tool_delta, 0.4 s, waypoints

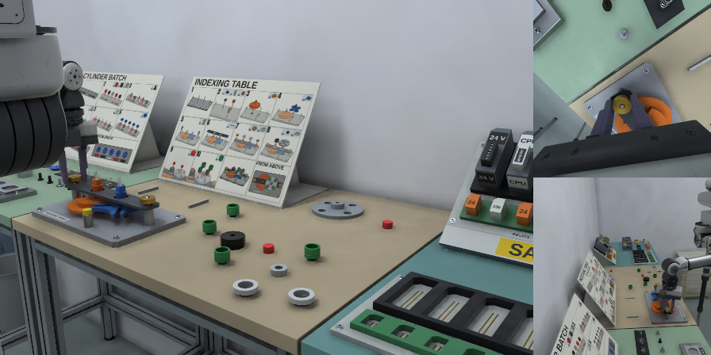R -438 298 1144, 0 100 0, 87 0 49, 29. Base. Camera 368, 0 26 97, 100 2 0

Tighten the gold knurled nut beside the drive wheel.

R499501499500500584515 B500500500
